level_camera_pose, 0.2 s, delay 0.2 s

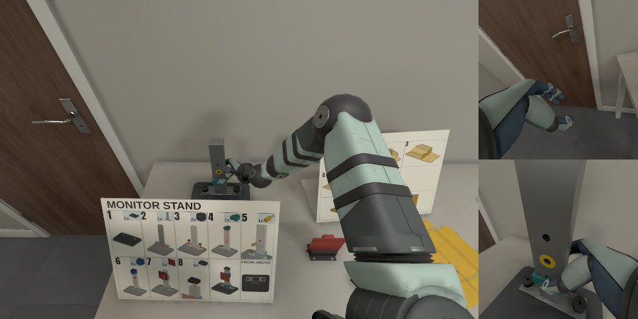R -68 591 498, -71 70 2, 3 -1 100, 52, tips 13 6 105, 20 70 106, 5 70 105, -8 35 47. L -543 479 169, 30 91 30, 64 4 -77, 34, tips 13 -16 104, 20 -62 105, 5 -62 106, -8 -34 55. Base. Head -24 46. Camera 692, 0 72 70, 100 0 0
R483648375429570502503499600052t500500500i500500500m500500500r500500500 L364620292530591530564504423034t500500500i500500500m500500500r500500500 B500500500 E500500

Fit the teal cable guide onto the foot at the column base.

R483661375429570503503499600037t502525497i499487499m500489498 E501500
